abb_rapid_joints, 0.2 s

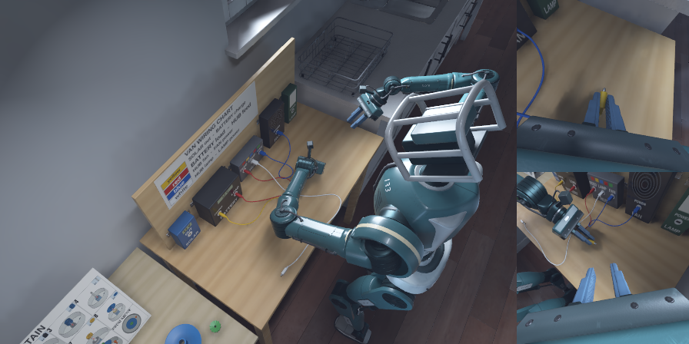R joints 76 98 -86 123 -69 45 -38, 391 -323 208, 42 52 -75, 78 -62 0, 28. L joints 71 8 -101 79 -104 31 -4, 462 -160 60, 15 -67 -73, -98 -21 -1, 12. Torso joints 450. Base. Camera 44 682 1314, 39 -43 -81, -81 -58 -7
T_ROB_R: MoveAbsJ [76.0,97.9,-85.8,122.8,-69.1,44.8,-38.0], vmax, fine, tool0;
T_ROB_R: g_MoveTo 27.6;
T_ROB_L: MoveAbsJ [71.1,7.8,-101.0,79.2,-104.0,30.7,-4.1], vmax, fine, tool0;
T_ROB_L: g_MoveTo 11.6;
Set_torso [450.1];
Set_base [0.0,0.0,0.0];

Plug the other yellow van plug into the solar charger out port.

T_ROB_R: MoveAbsJ [76.0,97.9,-85.8,122.8,-69.2,44.8,-38.0], vmax, fine, tool0;
T_ROB_L: MoveAbsJ [73.4,16.2,-100.0,88.9,-113.2,32.8,9.6], vmax, fine, tool0;
T_ROB_L: g_MoveTo 0.0;
